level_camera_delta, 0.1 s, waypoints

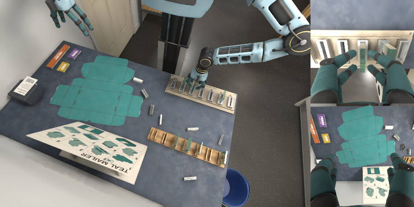R -324 420 550, 0 100 0, 94 0 -35, 112, tips 19 -66 131, 19 66 131, -19 66 131, -19 -66 131. L 243 735 479, 1 100 0, -94 1 35, 22, tips 19 19 131, 19 -20 131, -19 -20 131, -19 20 131. Base. Camera 830, 2 90 43, 100 -2 0

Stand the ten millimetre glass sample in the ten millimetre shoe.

R501500500500500500500i500500500m500500500r500500500 L495477485502500499503t500502500i500500500 B500500500
